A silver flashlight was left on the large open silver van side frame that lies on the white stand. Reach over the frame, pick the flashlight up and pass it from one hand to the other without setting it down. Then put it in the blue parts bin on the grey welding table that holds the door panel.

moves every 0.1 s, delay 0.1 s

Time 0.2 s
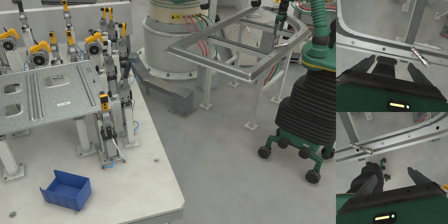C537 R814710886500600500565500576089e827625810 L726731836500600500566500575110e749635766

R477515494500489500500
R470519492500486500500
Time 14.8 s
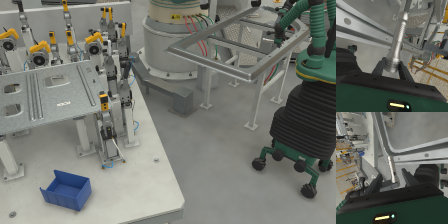C537 R709718813453571447547571553065e783634791 L716737788536571561542430557041e719629702

B490556499
B490558498
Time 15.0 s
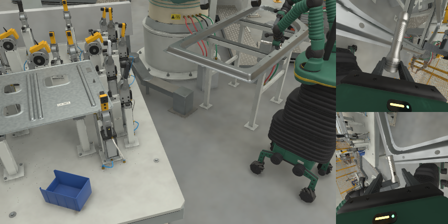C537 R702718802453571448547571553065e777634780 L709737777536571561542430557041e712629691

B489560498
B488562499
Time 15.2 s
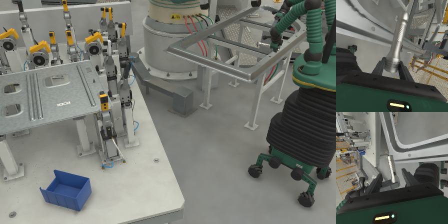C537 R695718791453571448548571553065e770635768 L702737766537571560542430557041e705629679

B488564499
B488566498
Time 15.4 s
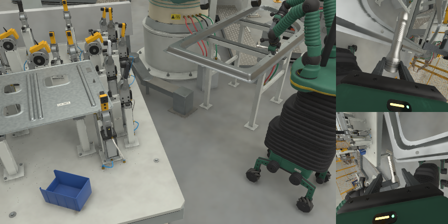C537 R688718779453571448548571553065e762635756 L695737754537571560542430557041e697629667

B488568498
B487569499
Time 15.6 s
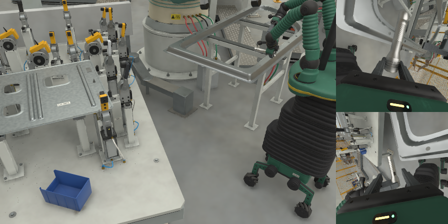C537 R680718766452571448548571552065e754635742 L687737741537571560542430557041e689629654

B487569499
B487570498
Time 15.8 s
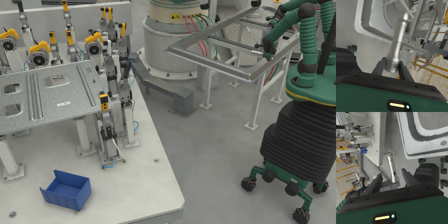C537 R672718752452571448548570552065e746635729 L678737727537571560542429557041e681629641

B487571498
B487572499
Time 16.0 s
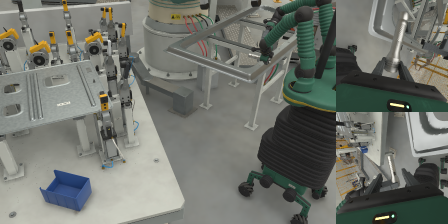C537 R664718739452571448548570552065e738635715 L670737714537571560543429557041e672629627

B487572499
B487572498
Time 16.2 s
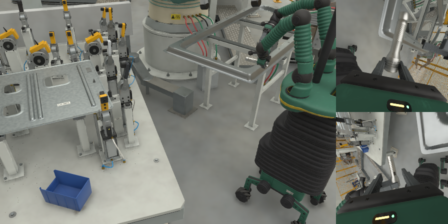C537 R655718725452571448548571552065e729635701 L662737700537571560543430557041e663629613

B487573498
B487573498
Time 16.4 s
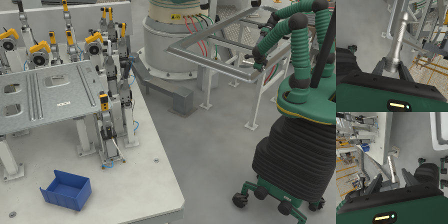C537 R647718711452571448548570552065e720635687 L653737686537571560543429556041e654629599

B487572498
B487571499
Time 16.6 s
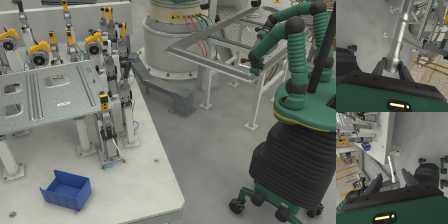C537 R638718697452571449548570552065e712635673 L644737672538571560543429556041e645629585

B487571499
B487570498
